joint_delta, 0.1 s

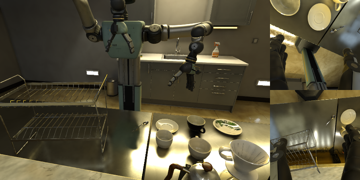R joints 140 3 -103 99 -70 47 100, 406 67 1341, 0 0 -100, 0 100 0, 126, tips 0 -75 145, 23 74 147, 0 74 147, -23 74 147. L joints 48 99 -48 123 -74 15 -123, 379 431 1134, 13 -26 -96, 46 -84 29, 126, tips 0 76 145, 23 -74 147, 0 -74 147, -23 -74 147. Torso joints 892. Camera 1247 319 1477, -90 -17 -41, -19 98 0

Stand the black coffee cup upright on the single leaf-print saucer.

R500500500500500500500500 L537429421489490430513500
